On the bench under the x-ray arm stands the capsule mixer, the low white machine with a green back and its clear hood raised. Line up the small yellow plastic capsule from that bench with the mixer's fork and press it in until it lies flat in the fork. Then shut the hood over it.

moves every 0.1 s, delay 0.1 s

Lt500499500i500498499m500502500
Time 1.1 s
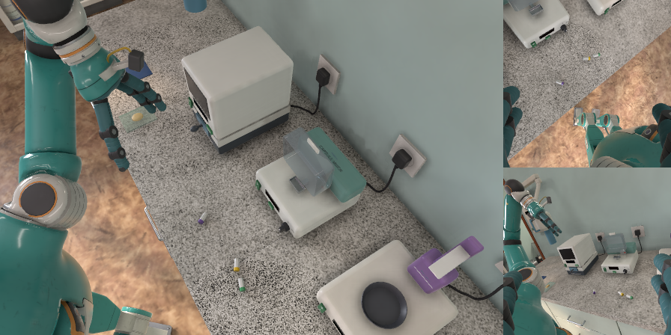C560 R429619229546506589585527455126t500425646i512574647m488574647e380671133 L452623344533590473482477404126t500575645i512426647m488426647e397623401

Lt500500499i500485493m500506501
Lt500486504i500477487m500521505
Lt500478506i500477485m500526505
Lt500478506i500483488m500526504
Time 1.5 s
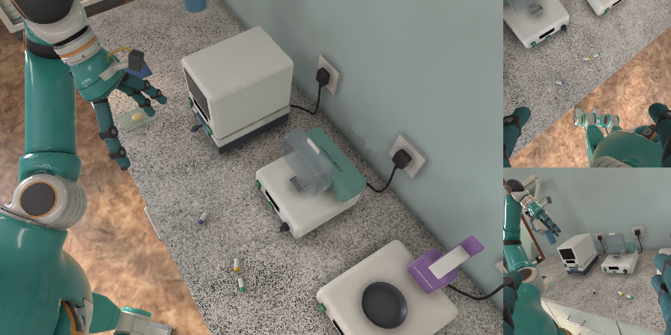C560 R429619229546506589585527455126t500425646i512574647m488574647e380671133 L452623344533590473482477404121t500563649i512406636m488444651e397623401

Lt500484503m500519501
Lt500490501m500514499
Lt500493499m500510498
Lt500494499m500508497
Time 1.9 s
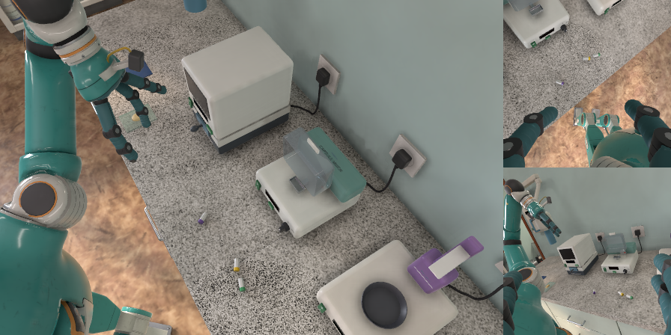C560 R429619229546506589585527455126t500425646i512574647m488574647e380671133 L452623344533590473482477404098t500546652i512397629m488465651e397623400

Lt500494499m500507497
Lt500492499m500507497
Lt500492498
Lt500493498
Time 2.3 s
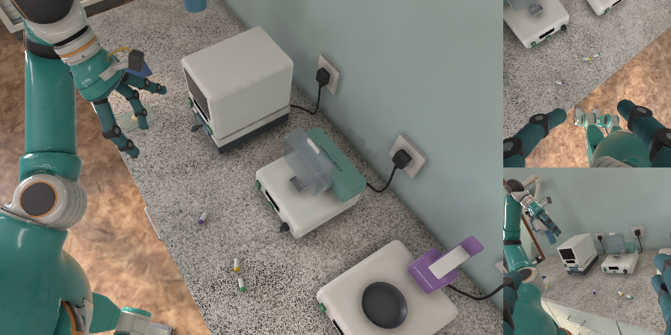C560 R429619229546506589585527455126t500425646i512574647m488574647e380671133 L452623344533590473482477404085t500537650i512398629m488473647e397623401

Lt500493497
R498496500e503500501 L498496500t500493497
R496487501500500499500e508495504 L496487501500500499500t500494497e497490502
R496478501499500498500e510488507 L496479501499500498500e496482504
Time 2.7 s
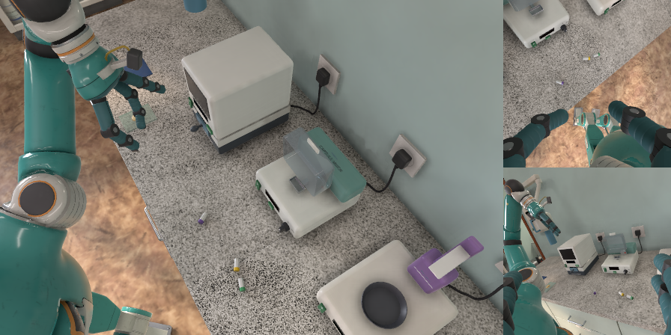C560 R428617229546506589585527455126t500425646i512574647m488574647e381670133 L451620344534590472482477404076t500528646i512398629m488474647e397621401

R498476501e508486509 L498477501t500499499e496476505
R500480501e504489511 L501481500e495473504
R504490499e502497510 L504489499501500501500e498479502
R507500498501500502500e504504507 L506499498501500502500e501489500
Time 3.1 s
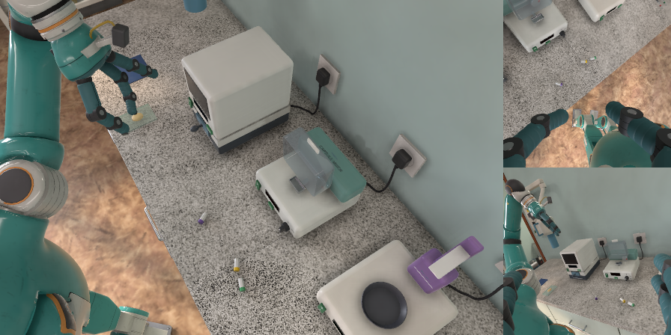C560 R428608229545506589586525455126t500425646i512574647m488574647e384665138 L450611345535590472482477404075t500527645i512398629m488474647e395610403

R506504498e504505502 L505503498e502497498
Re502500499
hold
hold
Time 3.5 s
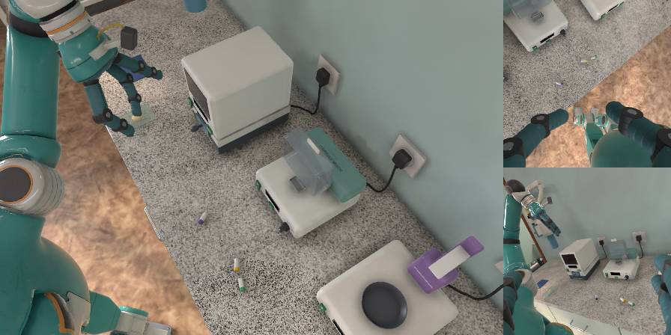C560 R430609229545506589585527455126t500425646i512574647m488574647e385667138 L452612344533590472482477404075t500527645i512398629m488474647e396610402

hold
L501500500
hold
hold
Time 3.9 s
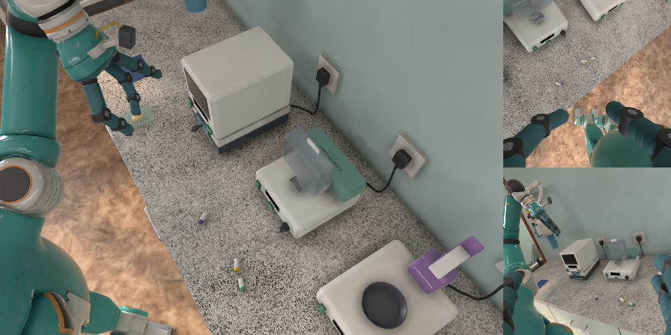C560 R429609229545506589585527455126t500425646i512574647m488574647e385667138 L452612344533590472482477404075t500527645i512398629m488474647e396610402

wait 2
R500500500 L504508496501500500500
L508517491502501500500
L514527485503501500500
L519536481504501500500
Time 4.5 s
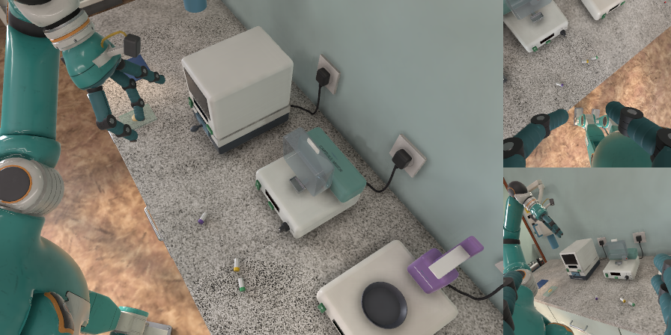C560 R429609229545506589585527455126t500425646i512574647m488574647e385667138 L454617342533591474481479404075t500527645i512398629m488474647e397610402

L522542478505502499500
L523544477505502499500
L522545478505501499500
L522546479505501499500
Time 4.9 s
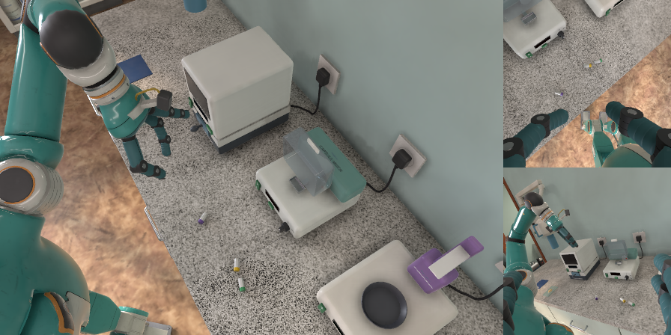C560 R429609229545506589585527455126t500425646i512574647m488574647e385667138 L464636332533592480479487403075t500527645i512398629m488474647e409611401

L521546479505502499500
L521547480505502499500
L520547482505502499500
L519548483505501499500e540523488
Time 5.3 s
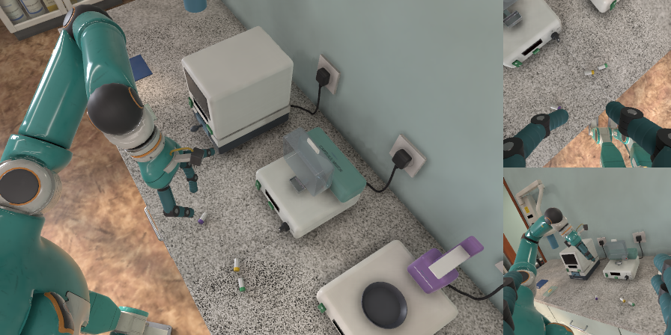C560 R429609229545506589585527455126t500425646i512574647m488574647e385667138 L473657324533593487476495403075t500527645i512398629m488474647e428620398

L518549484505501498500e536525488
L517550485505502498500
L515552488505502499500
R499498500500500500500 L515549491505501498500
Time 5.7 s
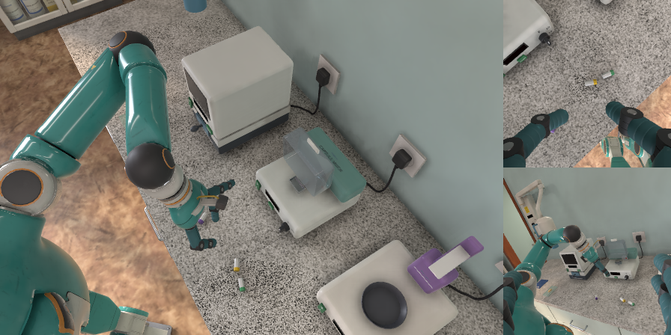C560 R430609229545506589585527455126t500425646i512574647m488574647e385667138 L481679317534594493473503404075t500527645i512398629m488474647e443633392

L512550493504501499500
L510546495503501499500
L508535497502501499500
L505523498
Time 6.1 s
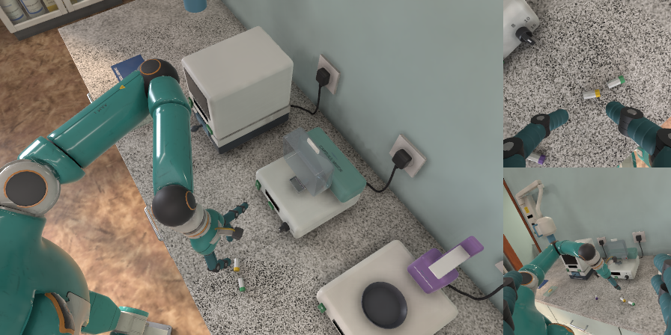C560 R429609229546506589585528455126t500425646i512574647m488574647e385667138 L486699314535594498472509405075t500527645i512398629m488474647e450645388

L502511499
hold
hold
hold
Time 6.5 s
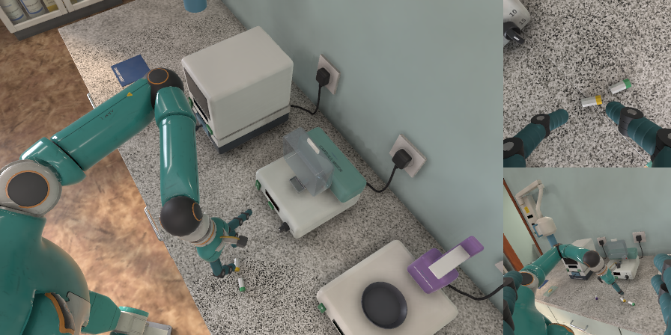C560 R429609229545506589585527455126t500425646i512574647m488574647e385667138 L487704314535593498471509405075t500527645i512398629m488474647e450646388

L499504500501500497500
L499509500500500493500
L499516500499499489500
L499520500499499485500
L499521500499499485500
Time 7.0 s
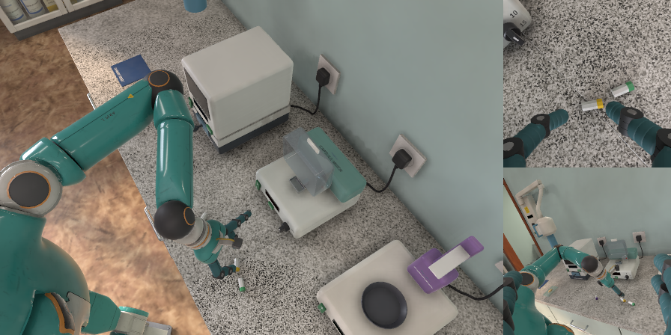C560 R429609229545506589585527455126t500425646i512574647m488574647e385667138 L487709314547588498473512404075t500527645i512398629m488474647e449651389

L500519500499499487500
L502516500500500492500
L503513500
L502508500
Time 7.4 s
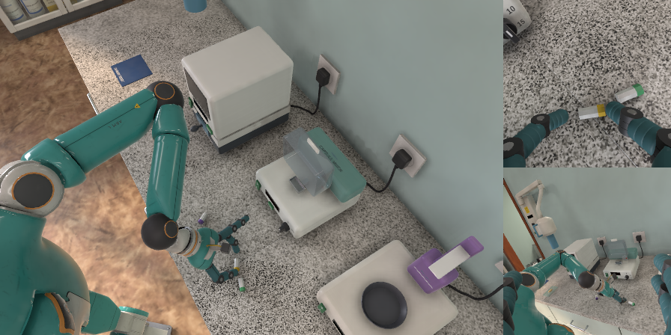C560 R429609229545506589585527455126t500425646i512574647m488574647e385667138 L487716314560580498476516404075t500527645i512398629m488474647e448658389

hold
hold
hold
L501501499
L501503498
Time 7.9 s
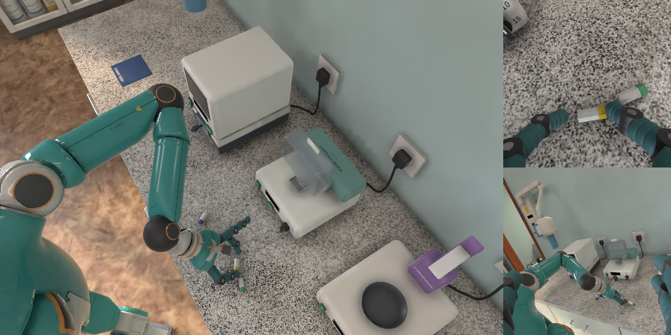C560 R429609229545506589585527455126t500425646i512574647m488574647e385667138 L488717314560580498476516404075t500527645i512398629m488474647e448659389

L500504498
L500504499
L500504500
L500500500t500499500
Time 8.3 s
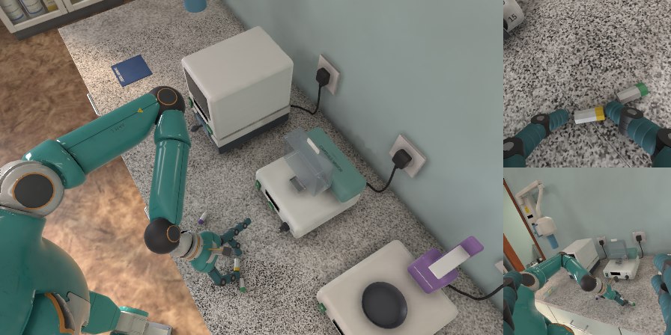C560 R429609229545506589585527455126t500425646i512574647m488574647e385667138 L488719313560580498476516404074t500527645i512398629m488474647e448660388

Lt500498499
Lt500496499
Lt500499500
Lt500502501
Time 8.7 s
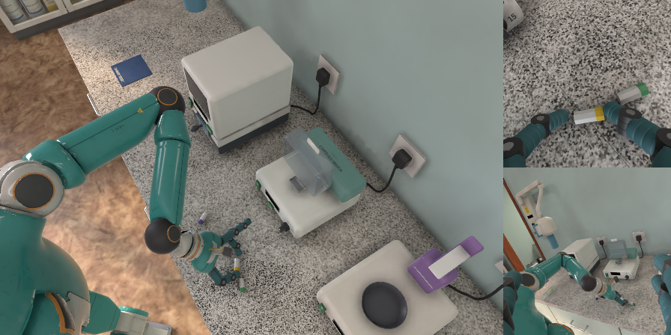C560 R429609229545506589585527455126t500425646i512574647m488574647e385667138 L488719313560580498476516404072t500525645i512398629m488474647e448660388

hold
Lt500497501m500507500
Lt500496500
Lt500491499
Lt500497500
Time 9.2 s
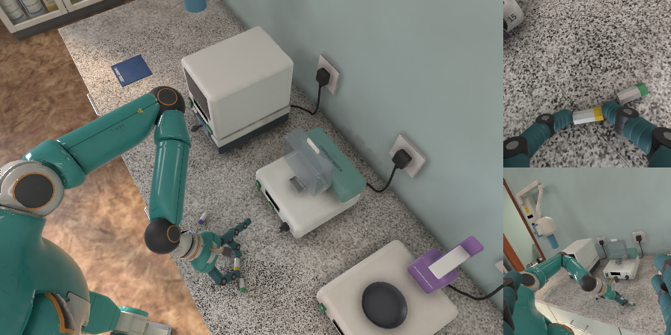C560 R429609229545506589585527455126t500425646i512574647m488574647e385667138 L488719313560580498476516404067t500522646i512398629m488479647e448660388

Lt500497499m500503499
Lt500497498m500505498
Lt500497497m500507497
Lt500497497m500508496
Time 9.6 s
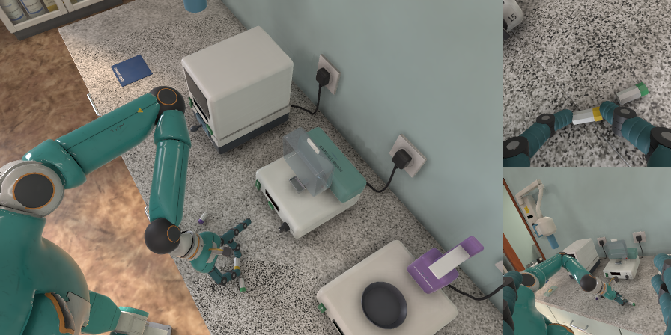C560 R429609229545506589585527455126t500425646i512574647m488574647e385667138 L488719313560580498476516404066t500521645i512398629m488479647e448660388

Lm500509497
Lt500496499
hold
hold
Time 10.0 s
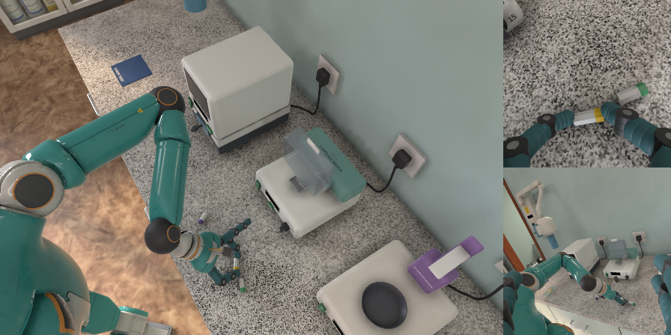C560 R429609229545506589585527455126t500425646i512574647m488574647e385667138 L488719313560580498476516404066t500522644i512398629m488481646e448660388

L500491502500499499500
L501483503500497499500
L502480505500496498500
L503481506500495498500
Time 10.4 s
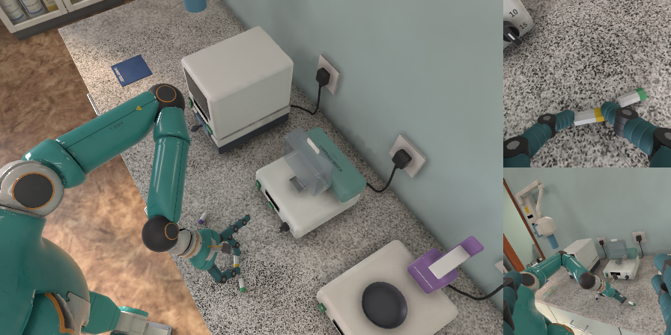C560 R429609229545506589585527455126t500425646i512574647m488574647e385667138 L488713315561579500479516404066t500522644i512398629m488481646e448657389

L503480506500495497500e496512500
L504480506501495497500e490542498
L507477514501492497500e489543498
L512469525502487495500
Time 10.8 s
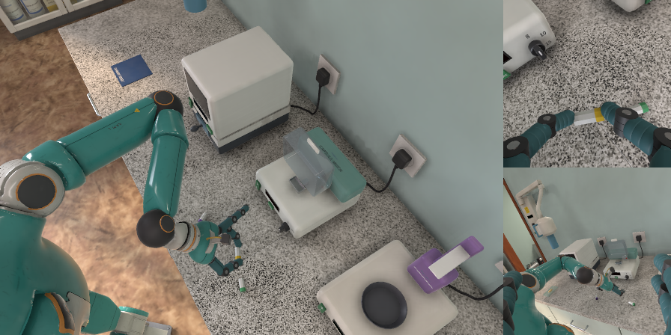C560 R429609229545506589585527455126t500425646i512574647m488574647e385667138 L490703319564576506489517402066t500522644i512398629m488481646e445668389

L517467532502485493500e499477508
L522469535502485493500e497467511
L525476537503485493500e494476510
L527482538503485493500
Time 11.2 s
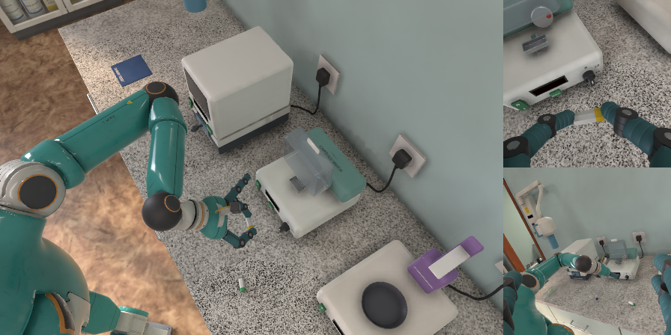C560 R429609229545506589585527455126t500425646i512574647m488574647e385667138 L499690334568569524513521403066t500522644i512398629m488481646e444658393

L530489537503485494500
L531496533503487495500
L527500525503490496500
L519502516502494497500
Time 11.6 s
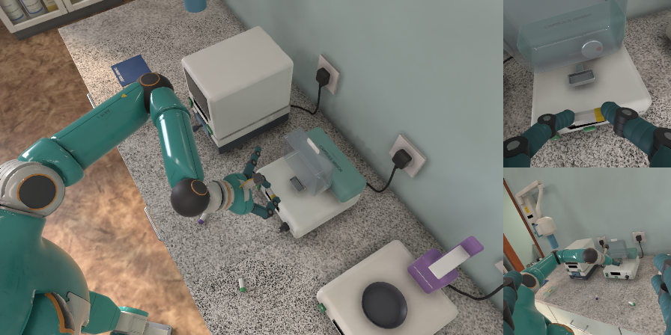C560 R429609229545506589585528455126t500425646i512574647m488574647e385667138 L512687349567563540533523408066t500522644i512398629m488481646e442656394

L511502508501497498500
L504502503
hold
hold
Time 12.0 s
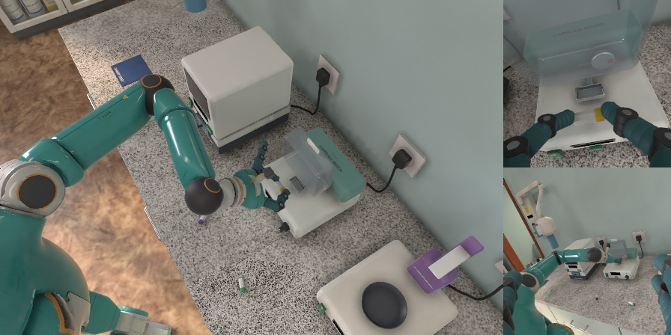C560 R429609229545506589585527455126t500425646i512574647m488574647e385667138 L514688351567561542536523410066t500522644i512398629m488481646e443656393

L501500501
L506503504
L512506507
L518510510500500501500
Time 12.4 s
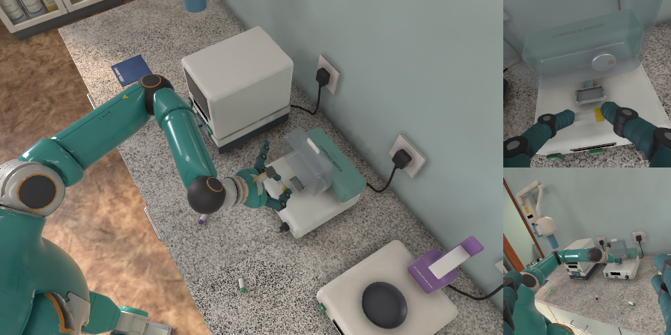C560 R429609229545506589585527455126t500425646i512574647m488574647e385667138 L517689353567561542536524410066t500522644i512398629m488481646e442657394

L521512512
L518511510
L512509507
L506507503
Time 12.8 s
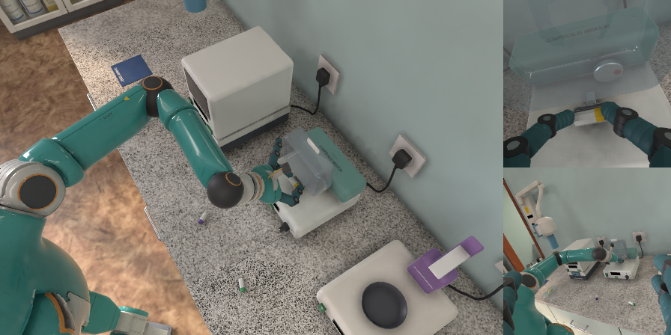C560 R429609229545506589585527455126t500425646i512574647m488574647e385667138 L524694357566562542535524410066t500522644i512398629m488481646e443658393

L502506501
hold
hold
Lt500506500m500491500
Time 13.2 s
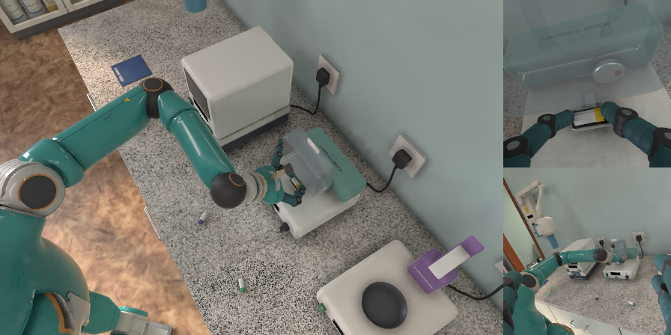C560 R429609229545506589585527455126t500425646i512574647m488574647e385667138 L525695357566562542535524410066t500522644i512398629m488481646e442659393

Lt500511500m500485499
Lt500515500m500486499
L500501500m500492500
Lt500500501m500501501
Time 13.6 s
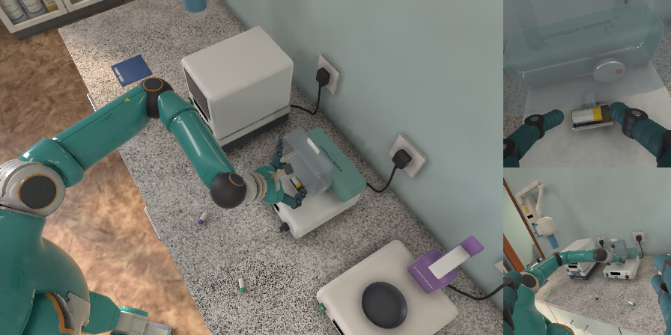C560 R429609229545506589585528455126t500425646i512574647m488574647e385667138 L525696357566562542535524410086t500535644i512398629m488467645e442659393

Lt500495501m500505501
Lt500494501
hold
hold
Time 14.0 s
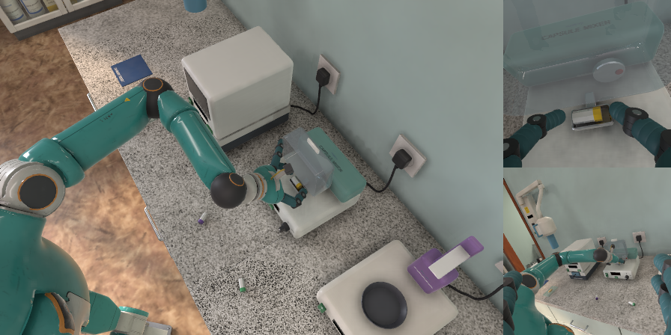C560 R429609229545506589585527455126t500425646i512574647m488574647e385667138 L525696357566562542535524410078t500530645i512398629m488472646e442659393

hold
L498494503t500499500
L497489507498500499500
L493493513495500497500
L491499518494500496500m500500501
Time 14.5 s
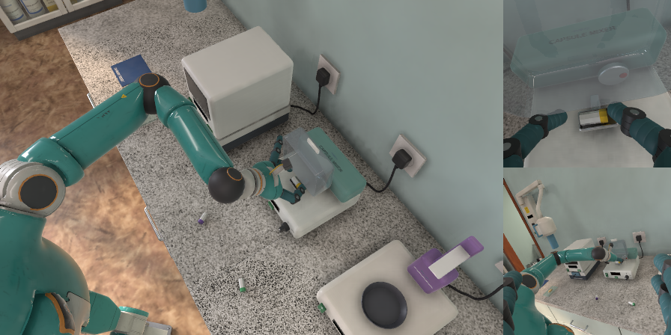C560 R429609228545506589585527455126t500425646i512574647m488574647e385667138 L523693360567562540536520409076t500529645i512398629m488474646e439655397

L494503514m500497501
L498505505498500499500m500496501
L500504500m500499500
L500503500t500498500
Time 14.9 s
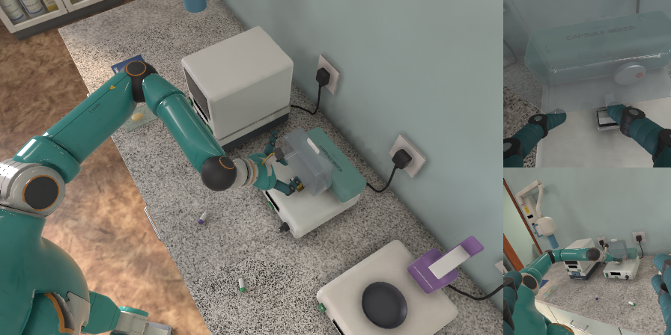C560 R429609229545506589585527455126t500425646i512574647m488574647e385667138 L522694364569561538537515408077t500528645i512398629m488471647e434652400

Lt500497499m500501500
Lt500496498
L499501499501500501500t500495497
L497497495502500502500
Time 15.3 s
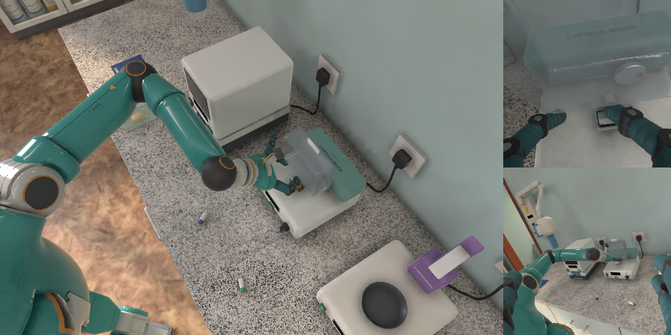C560 R429609229545506589585528455126t500425646i512574647m488574647e385667138 L522694364569562538537516408072t500524643i512398629m488472647e434652400

L494491489503500502500
L489484479505501503500t500503502
L486477473506501504500t500506503
L491463479504500503500
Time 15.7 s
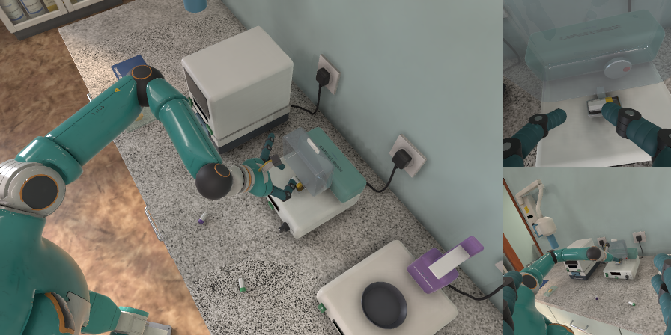C560 R429609229545506589585527455126t500425646i512574647m488574647e385667138 L517688356567562541535523409074t500525644i512398629m488472647e440653396

L497452490t500504502
L501447496500500501500t500502501e508472495
L504448498e507471495
L513451504500500501500e508481493
